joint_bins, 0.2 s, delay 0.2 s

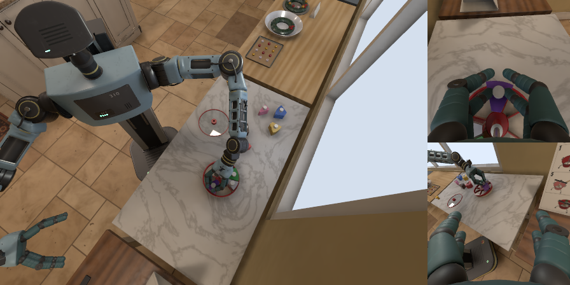R joints 58 54 -27 83 -64 90 -123, 535 -240 298, 16 84 -53, 89 -36 -30, 112, tips 19 -66 131, 19 66 131, -19 66 131, -19 -66 131. L joints -61 112 40 98 146 -35 22, 537 257 114, 37 -63 -68, -86 -50 0, 11, tips 19 14 131, 19 -14 131, -19 -16 131, -19 16 132. Torso joints 655. Base. Camera 672 195 946, -35 16 -92, 39 92 1

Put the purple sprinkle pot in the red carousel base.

128 128 128 128 128 128 128 255 128 128 128 128 128 128 128 128 128 128 128 128 127 127 125 131 126 134 130 27 128 128 128 128 128 128 128 129 127 128 128 128 128 128 128 128
